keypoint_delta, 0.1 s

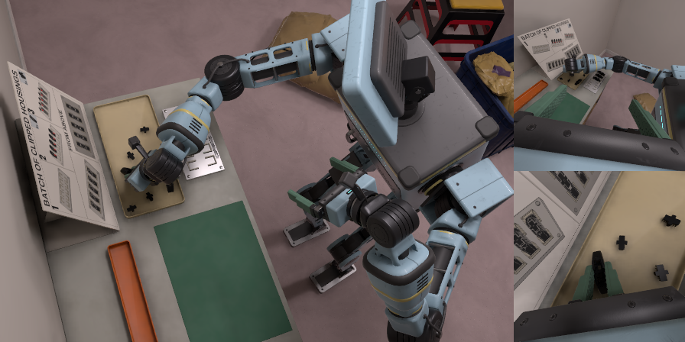R -156 1489 701, -46 84 28, 53 1 85, 20. L 259 1056 507, -54 54 64, 76 -2 66, 110. Base. Camera 1515, 12 89 44, 99 -13 0

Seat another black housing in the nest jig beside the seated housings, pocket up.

R500484500504500507496500493 L500500500 B500500500
